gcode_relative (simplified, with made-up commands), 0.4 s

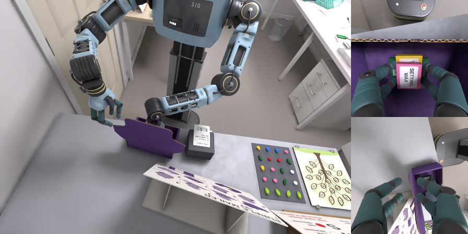R 560 -132 994, 4 17 -98, -98 19 0, 28, tips 19 -22 131, 19 22 131, -19 22 131, -19 -22 131. L 480 16 810, 0 0 -100, -7 100 0, 44, tips 18 29 131, 19 -31 131, -19 -31 131, -19 30 131. Base. Camera 880 176 1582, -58 -11 -81, -32 94 10

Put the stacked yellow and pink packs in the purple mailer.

T1 G91 G1 X0.0 Y0.0 Z0.0 A0.0 B0.0 C0.0 S28.3
T2 G91 G1 X0.0 Y0.0 Z0.0 A0.0 B0.0 C0.0 S53.8
T2 M100 (thumb) 0.0 18.3 2.6
T2 M100 (index) 0.0 -25.7 4.9
T2 M100 (middle) 0.0 -25.5 4.6
T2 M100 (ring) 0.0 24.7 4.9
